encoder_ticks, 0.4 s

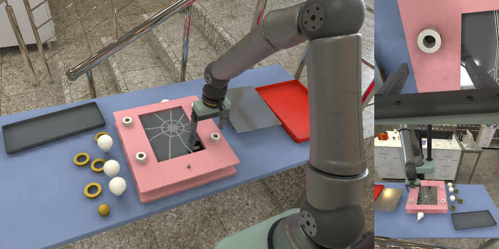R joints 8 29 14 117 -12 36 15, 489 23 930, -1 -1 -100, 3 100 -1, 93. Torso joints 560. Base. Camera -72 414 1626, 62 -34 -71, -41 -91 8
2144,2377,2204,3376,1914,2457,2219,93,560,0,0,2048

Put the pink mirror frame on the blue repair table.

2144,2377,2205,3377,1914,2455,2218,53,560,0,0,2048
